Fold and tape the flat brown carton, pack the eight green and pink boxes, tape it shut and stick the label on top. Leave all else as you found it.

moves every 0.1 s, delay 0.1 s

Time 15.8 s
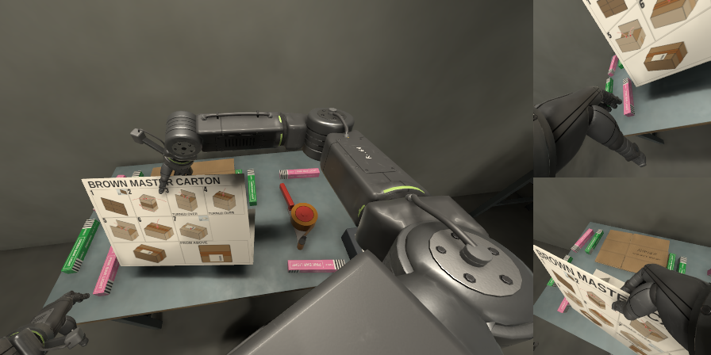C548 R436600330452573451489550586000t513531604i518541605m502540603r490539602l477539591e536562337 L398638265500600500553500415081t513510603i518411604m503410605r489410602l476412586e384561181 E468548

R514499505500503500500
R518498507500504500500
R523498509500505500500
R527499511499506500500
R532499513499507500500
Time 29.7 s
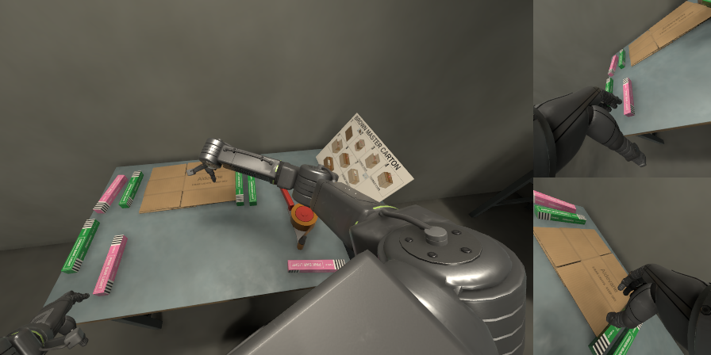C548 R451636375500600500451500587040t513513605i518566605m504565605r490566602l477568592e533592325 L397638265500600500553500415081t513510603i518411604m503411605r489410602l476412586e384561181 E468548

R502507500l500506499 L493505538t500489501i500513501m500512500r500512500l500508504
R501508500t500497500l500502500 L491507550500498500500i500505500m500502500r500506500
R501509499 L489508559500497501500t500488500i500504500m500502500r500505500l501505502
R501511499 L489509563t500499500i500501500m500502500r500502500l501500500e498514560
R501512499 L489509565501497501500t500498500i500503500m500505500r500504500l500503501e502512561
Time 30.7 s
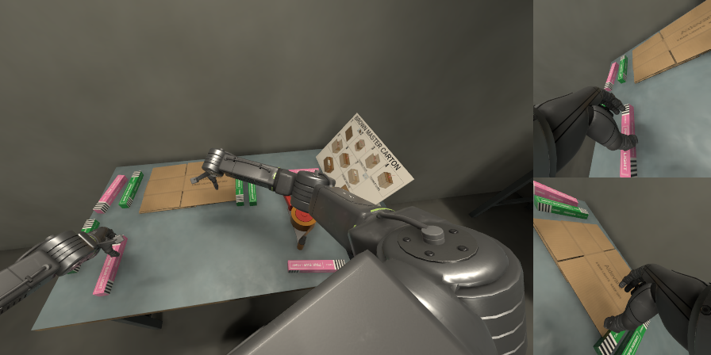C548 R451645375500600500451500587055t513506605i518573605m504573605r490574602l477575592e532594323 L388646313501600499558499419049t513489605i518429606m503426605r490426602l477424591e385572222 E468548

R502507499 L491506549
R502506499 L494504536
R501504499 L497501520
L499500508
hold
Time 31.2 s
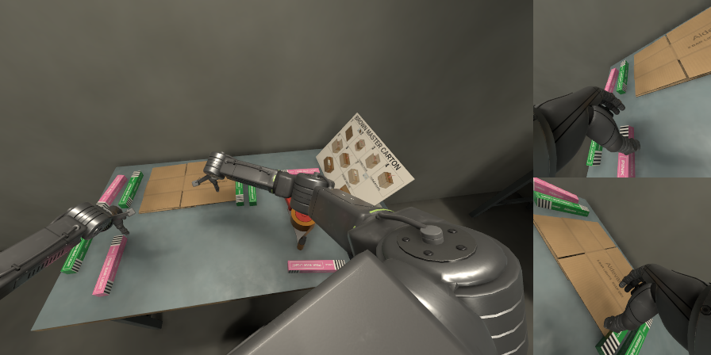C548 R452648375500600500451500587055t513506605i518573605m504573605r490574602l477575592e532595322 L384648330500600500560499420055t513494605i518427606m503426605r490426602l477424591e393574240 E468548

hold
hold
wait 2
L500499498
R500499498
hold
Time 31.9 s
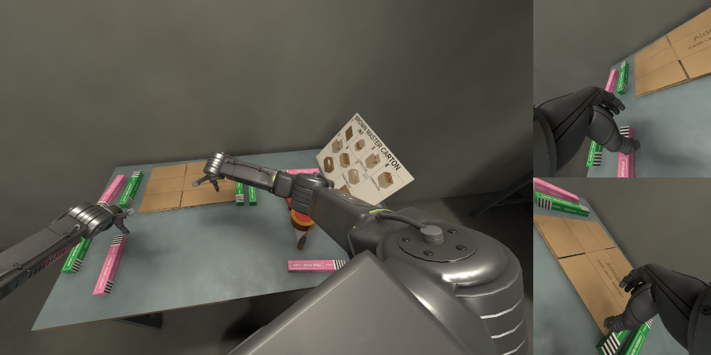C548 R452648375500600500451500587055t513506605i518573605m504573605r490574602l477575592e531596322 L384648330500600500560500420055t513494605i518427606m503426605r490426602l477424591e393575241 E468548

hold
hold
hold
B503506494
B509515484
B516526473
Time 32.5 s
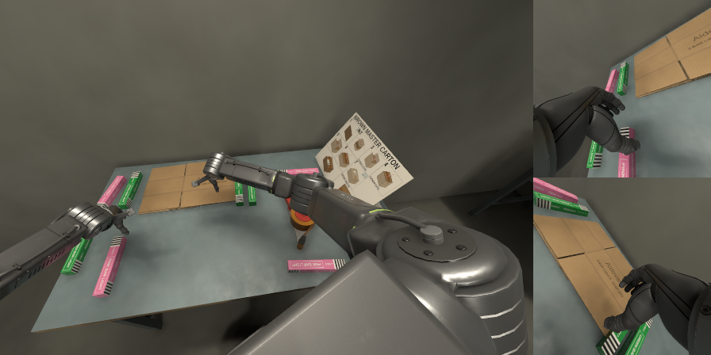C548 R451648375500600500451500587055t513506605i518573605m504573605r490574602l477575592e530596322 L383648330500600500560500420055t513494605i518427606m503426605r490426602l477424591e393575240 E468548

B522535463
L496502499 B527543455
B531548449
B534551444
B535553442
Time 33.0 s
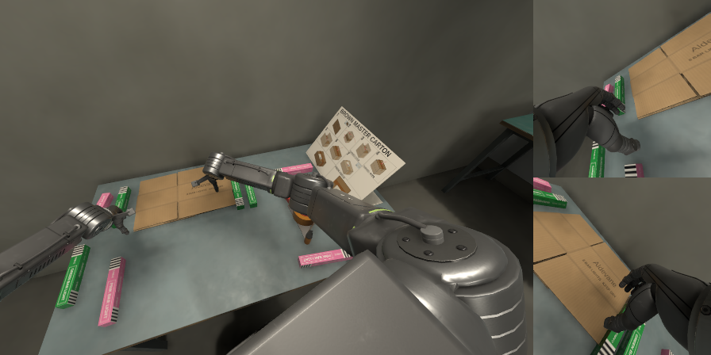C548 R451648375500600500451500587055t513506605i518573605m504573605r490574602l477575592e531595322 L384648330500600500560500420055t513494605i518427606m503426605r490426602l477424591e393575242 E468548

B534552444
B532549447
B528544452
B523537460
B518529469
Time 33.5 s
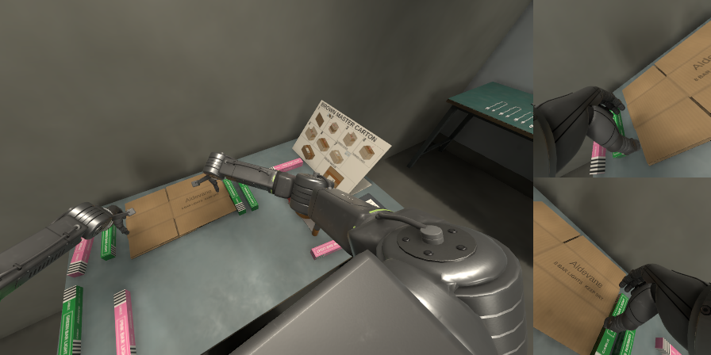C548 R452649375500600500451500587055t513506605i518573605m504573605r490574602l477575592e533596322 L384649330500600500560500420055t513494605i518427606m503426605r490426602l477424591e397575239 E468548

B512519479
B505509490
hold
R503498499
hold
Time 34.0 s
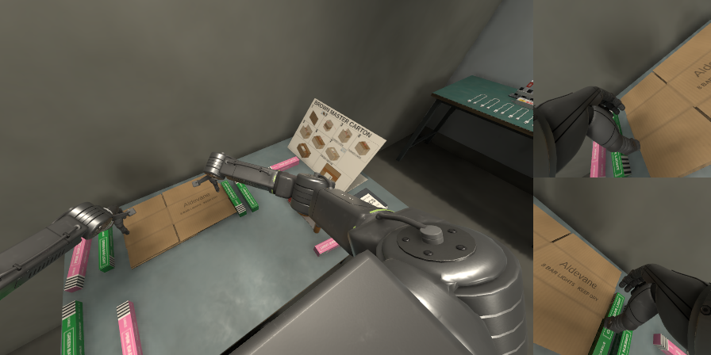C548 R452648375500600500451500587055t513506605i518573605m504573605r490574602l477575592e532596322 L384648330500600500560500420055t513494605i518427606m503426605r490426602l477424591e393575241 E468548

hold
hold
hold
hold
hold
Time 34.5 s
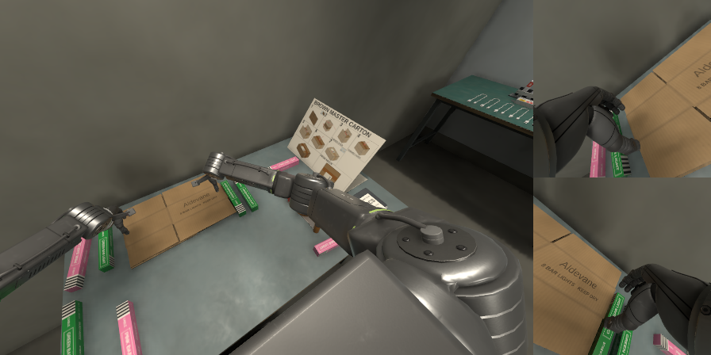C548 R451648375500600500451500587055t513506605i518573605m504573605r490574602l477575592e531595322 L384648330500600500560500420055t513494605i518427606m503426605r490426602l477424591e394575241 E468548

R501500499 L502500499
R501507499e497507500 L501507499e502508502
R500515499e497516500 L501516499e502517502
R501523499e498523500 L500523499e501525502
R501525499e498525500 L500524500e501527502
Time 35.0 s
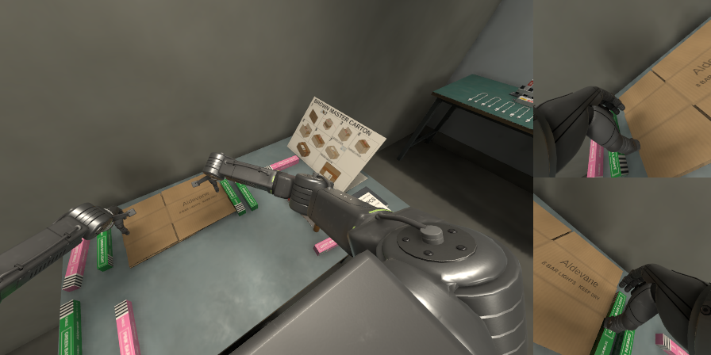C548 R451649375500600500451500587055t513506605i518573605m504573605r490574602l477575592e531595322 L384649330500600500560500420055t513494605i518427606m503426605r490426602l477424591e393574241 E468548

R501521499e498522500 L501521499e501523502
R501512499e498514500 L501513499e501515502
hold
R501500499 L501500499
hold
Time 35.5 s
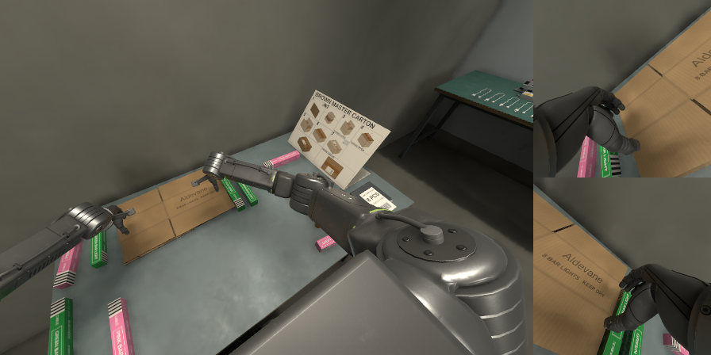C548 R451648375500600500451500587055t513506605i518573605m504573605r490574602l477575592e531595322 L384648330500600500560500420055t513494605i518427606m503426605r490426602l477424591e393575241 E468548

hold
hold
E506500
E527502
E559504
E588505
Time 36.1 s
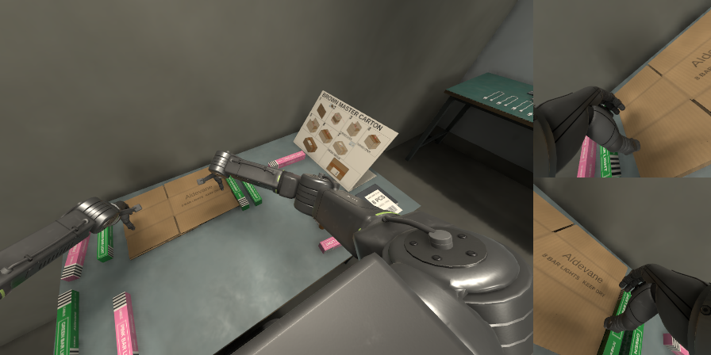C548 R460648378500600500457500590055t513506605i518573605m504573605r490574602l477575592e537595320 L390648337500600500555500417055t513494605i518427606m503426605r490426602l477424591e394575248 E471548

E602506
E596506
E569504
hold
hold
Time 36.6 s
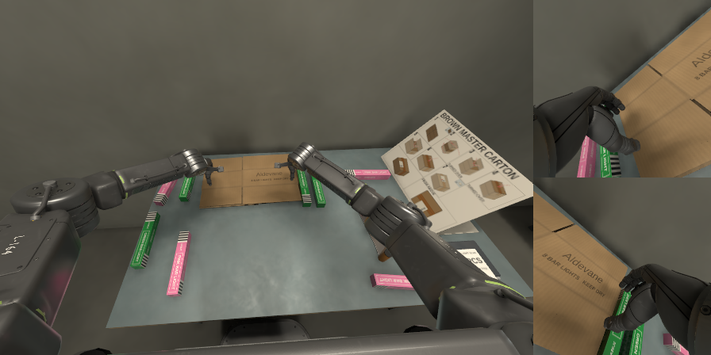C550 R531648382500600500502500600055t513506605i518573605m504573605r490574602l477575592e574595296 L451648377500600500512500401055t513494605i518427606m503426605r490426602l477424591e414574295 E498550

hold
hold
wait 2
R500500499 L500500499
R499506499 L499506499
R499514499 L498513498
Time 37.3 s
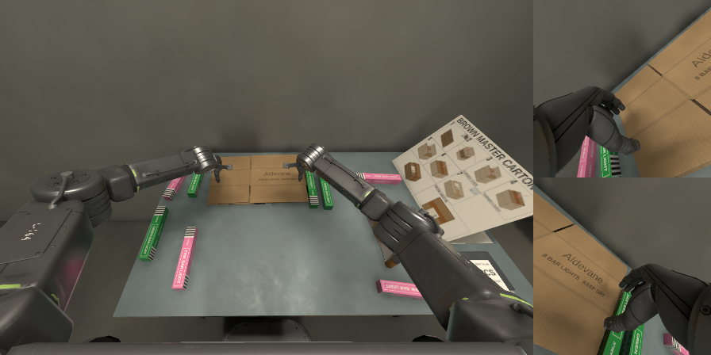C550 R536648381500600500505500600055t513506605i518573605m504573605r490574602l477575592e576595294 L455648379500600500509500400055t513494605i518427606m503426605r490426602l477424591e416574298 E500550

R498524499 L498524498
R497532500 L497531499500499500500
R496536500501499500500 L496537499
R496537499 L496536499
R497530499 L497530499
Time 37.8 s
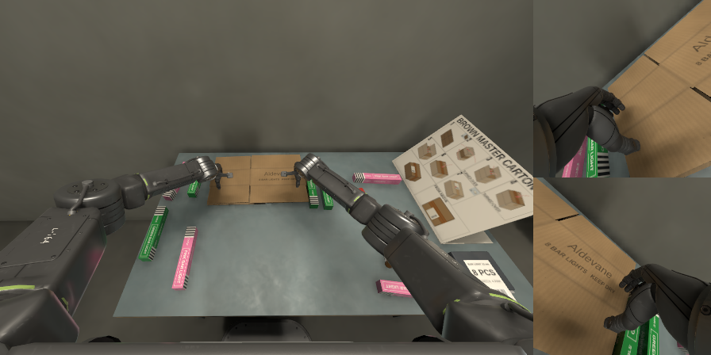C550 R535660381500600500505500600055t513506605i518573605m504573605r490574602l477575592e570597293 L454660379500600500510500400055t513494605i518427606m503426605r490426602l477424591e420580298 E500550

R498522499 L498522498
R499512499 L498513498
hold
hold
hold
